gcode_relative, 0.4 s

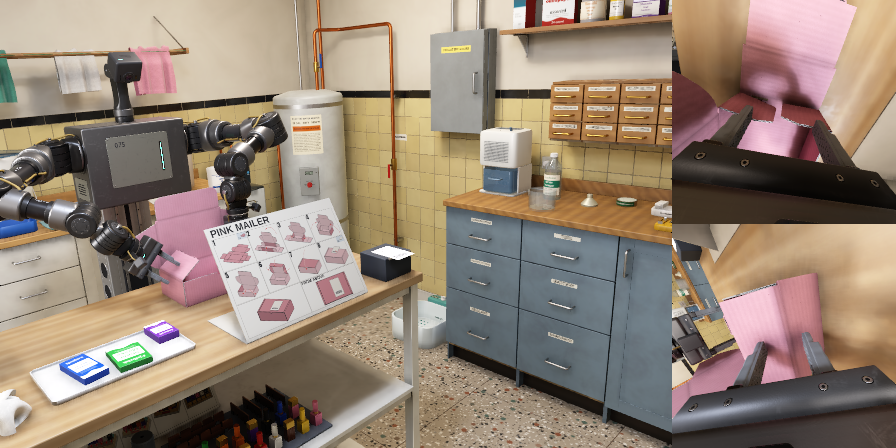R 511 -124 92, 3 73 -68, -1 -68 -73, 49. L 519 117 84, -1 -1 -100, 100 -1 -1, 84. Base. Camera 1968 -767 643, -72 64 -28, 68 73 -5

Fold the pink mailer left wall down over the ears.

T1 G91 G1 X-16.6 Y11.1 Z-16.9 A-23.3 B11.5 C4.0 S49.6
T2 G91 G1 X0.0 Y0.0 Z0.0 A0.0 B0.0 C0.0 S84.2
